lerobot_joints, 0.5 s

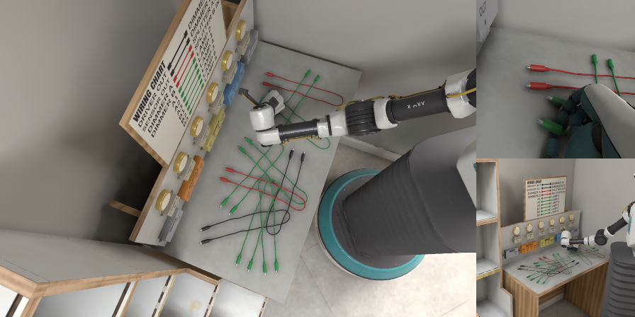R joints 34 16 41 -24 -93 149, 441 -517 776, 18 -31 -93, -86 -51 0, 10, tips 18 29 107, 18 65 108, 6 44 74, -10 40 66, -21 39 60. Torso joints 384. Base. Camera 617 36 1985, -2 -29 -96, -97 25 -6
{"j1.pos": 33.5, "j2.pos": 16.0, "j3.pos": 41.2, "j4.pos": -24.4, "j5.pos": -92.6, "j6.pos": 148.7, "grip.pos": 10, "thumb_x.pos": 17.8, "thumb_y.pos": 29.4, "thumb_z.pos": 106.7, "index_x.pos": 17.8, "index_y.pos": 64.8, "index_z.pos": 108.0, "middle_x.pos": 6.2, "middle_y.pos": 43.7, "middle_z.pos": 74.1, "ring_x.pos": -10.0, "ring_y.pos": 40.3, "ring_z.pos": 66.5, "little_x.pos": -20.9, "little_y.pos": 39.1, "little_z.pos": 59.7, "t1.pos": 384.5, "forward.pos": 0.0, "left.pos": 0.0, "turn_left.pos": 0.0}

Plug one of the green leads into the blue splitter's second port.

{"j1.pos": 33.7, "j2.pos": 15.9, "j3.pos": 40.2, "j4.pos": -24.4, "j5.pos": -92.0, "j6.pos": 149.0, "grip.pos": 11, "thumb_x.pos": 16.9, "thumb_y.pos": 29.4, "thumb_z.pos": 106.7, "index_x.pos": 17.7, "index_y.pos": 64.9, "index_z.pos": 108.0, "middle_x.pos": 6.1, "middle_y.pos": 43.8, "middle_z.pos": 73.6, "ring_x.pos": -10.1, "ring_y.pos": 40.4, "ring_z.pos": 66.6, "little_x.pos": -20.5, "little_y.pos": 39.2, "little_z.pos": 59.7, "t1.pos": 384.4, "forward.pos": 0.0, "left.pos": 0.0, "turn_left.pos": 0.0}
